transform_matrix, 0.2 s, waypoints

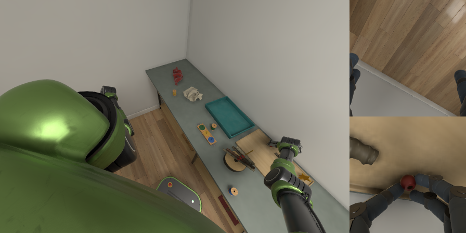R 754 -417 28, 42 18 -89, -13 98 14, 10, tips 0 -14 144, 12 17 147, -12 9 144. L 283 730 93, 0 0 -100, -100 0 0, 126, tips 0 75 145, 12 -74 147, -12 -74 147. Base. Camera 95 39 876, 48 30 -83, 53 -85 0
right matrix: -0.898 -0.133 0.420 0.754 -0.059 0.981 0.184 -0.417 -0.436 0.140 -0.889 0.028; gripper: 0.010; thumb: 0.000 -0.014 0.144; index: 0.012 0.017 0.147; middle: -0.012 0.009 0.144
left matrix: 0.000 -1.000 -0.002 0.283 -1.000 0.000 -0.002 0.730 0.002 0.002 -1.000 0.093; gripper: 0.126; thumb: 0.000 0.075 0.145; index: 0.012 -0.074 0.147; middle: -0.012 -0.074 0.147
base: 0.000 0.000 0.000

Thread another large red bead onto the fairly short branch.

right matrix: -0.898 -0.133 0.419 0.754 -0.059 0.981 0.184 -0.417 -0.435 0.140 -0.889 0.037; gripper: 0.000; thumb: 0.000 -0.007 0.142; index: 0.012 0.007 0.144; middle: -0.012 0.010 0.145
left matrix: 0.000 -1.000 -0.002 0.283 -1.000 0.000 -0.001 0.730 0.001 0.002 -1.000 0.093
